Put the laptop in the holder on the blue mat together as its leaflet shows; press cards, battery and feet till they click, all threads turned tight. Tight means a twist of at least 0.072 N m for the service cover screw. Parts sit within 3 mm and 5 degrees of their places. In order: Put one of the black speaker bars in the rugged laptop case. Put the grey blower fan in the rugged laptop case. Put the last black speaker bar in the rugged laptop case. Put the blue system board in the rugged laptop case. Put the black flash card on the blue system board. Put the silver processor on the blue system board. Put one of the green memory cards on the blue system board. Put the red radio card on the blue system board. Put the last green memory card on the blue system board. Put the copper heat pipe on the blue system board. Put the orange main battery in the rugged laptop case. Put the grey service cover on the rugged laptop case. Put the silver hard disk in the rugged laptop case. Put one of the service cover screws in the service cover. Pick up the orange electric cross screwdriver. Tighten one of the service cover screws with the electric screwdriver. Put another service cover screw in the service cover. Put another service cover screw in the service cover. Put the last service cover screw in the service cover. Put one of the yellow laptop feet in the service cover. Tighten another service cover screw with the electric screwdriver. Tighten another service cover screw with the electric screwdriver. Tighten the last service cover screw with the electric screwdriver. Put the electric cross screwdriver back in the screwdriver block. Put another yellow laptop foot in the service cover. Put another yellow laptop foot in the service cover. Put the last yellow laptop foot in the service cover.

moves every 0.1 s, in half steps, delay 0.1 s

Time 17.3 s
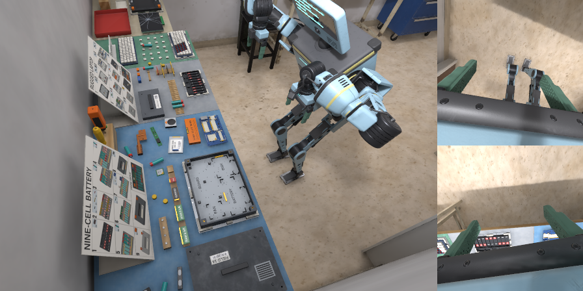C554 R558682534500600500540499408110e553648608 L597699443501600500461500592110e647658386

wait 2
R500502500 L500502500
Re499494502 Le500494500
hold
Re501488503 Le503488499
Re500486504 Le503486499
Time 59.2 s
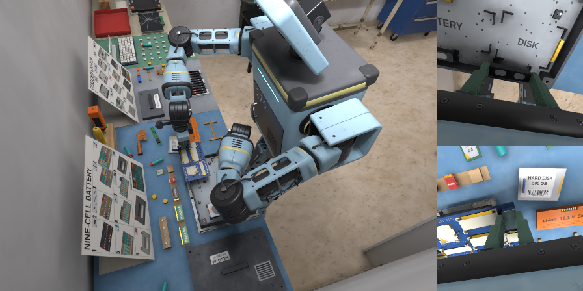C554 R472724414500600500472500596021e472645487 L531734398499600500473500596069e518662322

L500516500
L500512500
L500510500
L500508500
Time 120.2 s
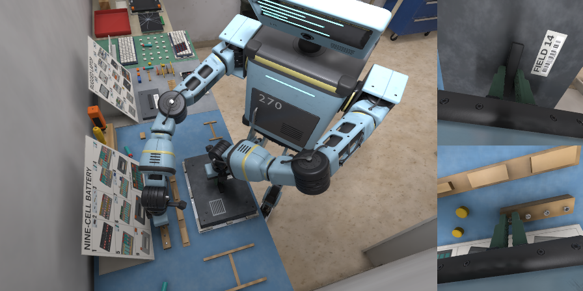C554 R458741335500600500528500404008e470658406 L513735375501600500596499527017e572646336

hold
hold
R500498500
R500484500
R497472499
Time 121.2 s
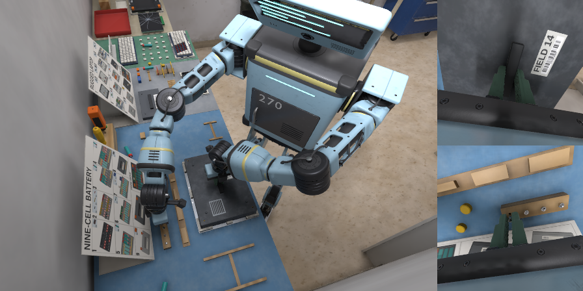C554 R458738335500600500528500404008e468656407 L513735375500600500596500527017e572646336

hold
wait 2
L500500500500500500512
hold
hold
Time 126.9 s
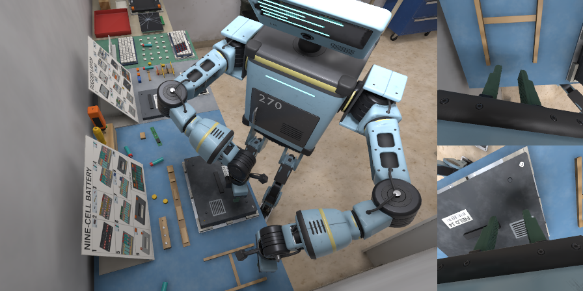C554 R524718355500600500509500400050e468643404 L546727298501600501501499600029e616640312

R376474545500532500500
R377474546503532501500
R376474545501532502500
R377474546500532500500e461478596
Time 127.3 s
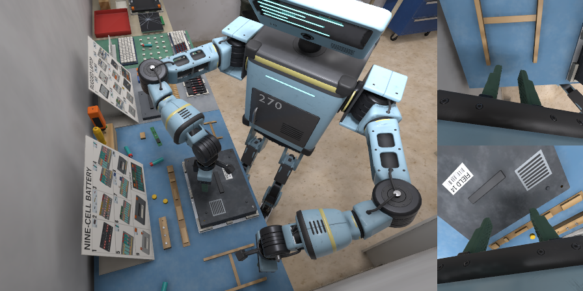C554 R496712365501600500484500401066e452639426 L546727298501600501501499600029e616640312

R376474549500530500500
R379472550501530502500
R381474556501532502500
R380474558501532502500
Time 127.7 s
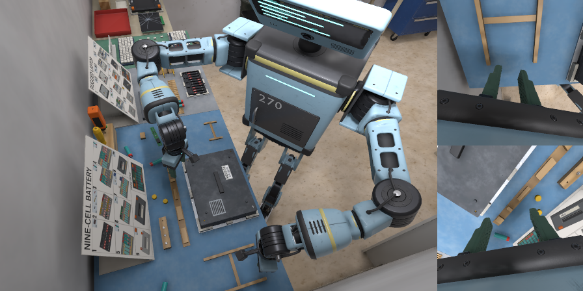C554 R469706376500600500461500408066e445635447 L546727298501600501501499600029e616640312

R384474563500532500500
R386472567500532500500e499490578
R388472570501532502500e502488568
R392474572501532502500 Le496492501
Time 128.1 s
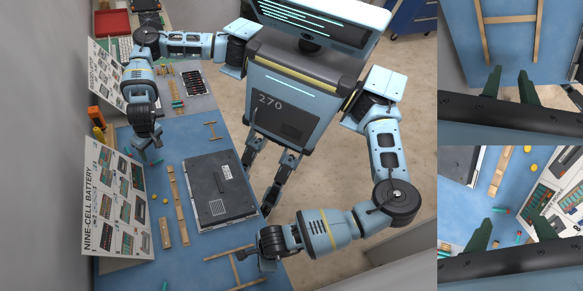C554 R443700390500600499440500420066e443634466 L546727298501600501501499600029e616640312

R391474575501532502500
R391472575500532500500
R393476577502530499500
R390474576501530502500
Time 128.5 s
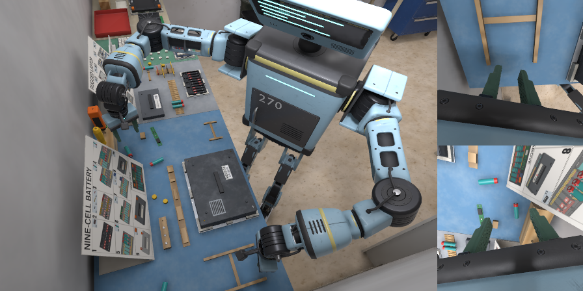C554 R419694406501600499422500438066e445633479 L546727298501600501501499600029e615639312

R390474576502532503500
R391474575501532502500
R398476571501530502500
R408480564501526502500e494488473
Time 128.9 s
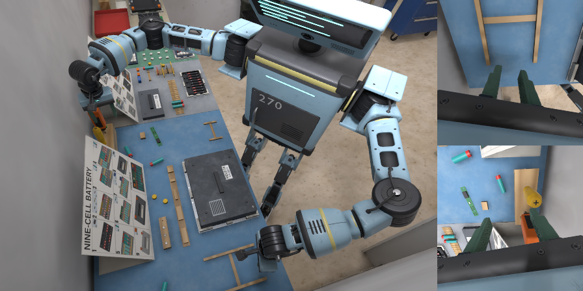C554 R395688423501600499409500458066e445633482 L546727298501600501501499600029e615639312

R437488542501518502500
R466494521502510503500
R486498507
hold
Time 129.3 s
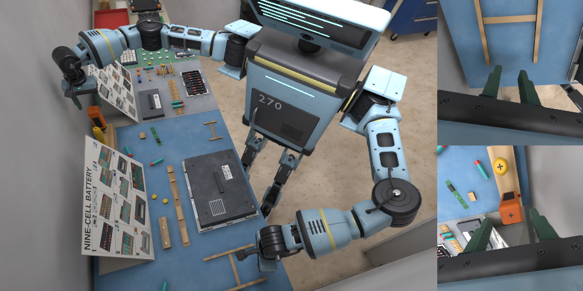C554 R381686433501600499404500472066e445631477 L546727298501600501501499600029e615639312

hold
hold
hold
R503540501
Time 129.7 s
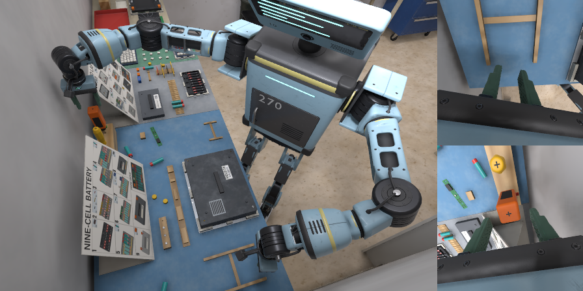C554 R380686434500600500404500472066e444631477 L546727298501600501501499600029e615639312

R506580501
R504596502
R501584502
R501552502
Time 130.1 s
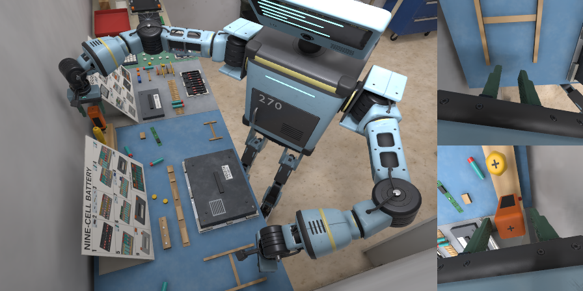C554 R381700434500600500404500472066e444636477 L546727298501600501501499600029e615639312

R500516500500500500464
hold
hold
hold
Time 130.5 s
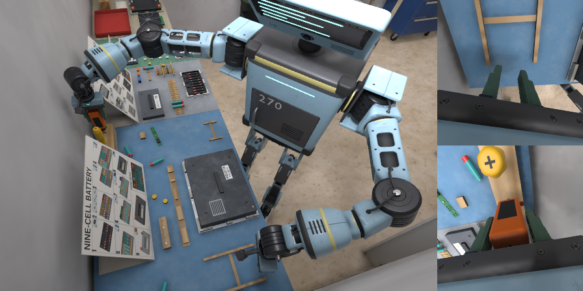C554 R381706434500600500404500472045e444638476 L546727298501600501501499600029e615639312

hold
hold
R499496498
R499474498
R499446498
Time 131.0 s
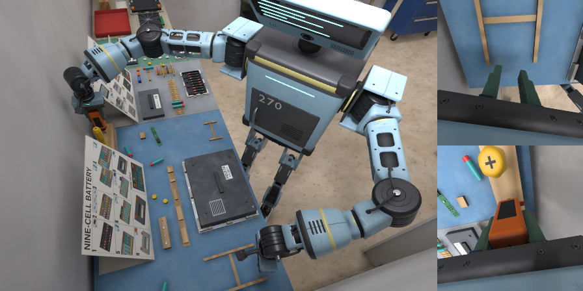C554 R381706434500600501404500472042e444638476 L546727298501600501501499600029e615639312

R500432500
R500432500
R500432500
R506436498
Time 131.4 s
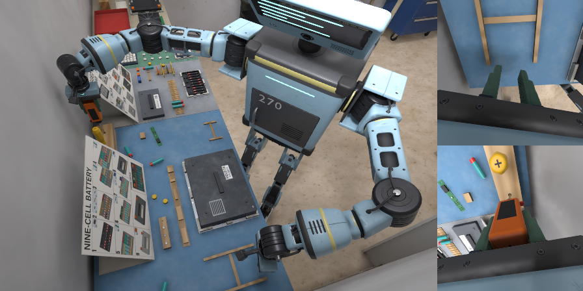C554 R381691434500600500404500472042e444634477 L546727298501600501501499600029e615639312

R539458483499496498500
R574478470500490500500
R596490464500488500500e513496549
R615496457499486498500
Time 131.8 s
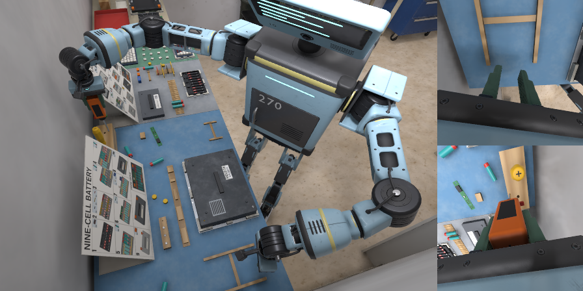C554 R392684430499600501406499467042e446632483 L546727298501600501501499600029e615639312

R625502450499484498500
R629508448501482497500
R627504442501482497500
R624504437499482498500
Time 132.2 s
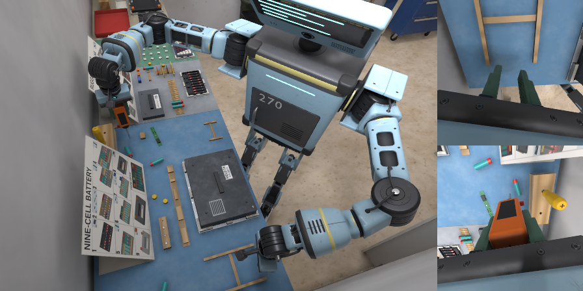C554 R418684419499600501410500456042e448633490 L546727298501600501501499600029e615639312

R620504432499482498500e489490466
R617504427499484498500e486482447
R612504420499484498500
R608504413501482497500
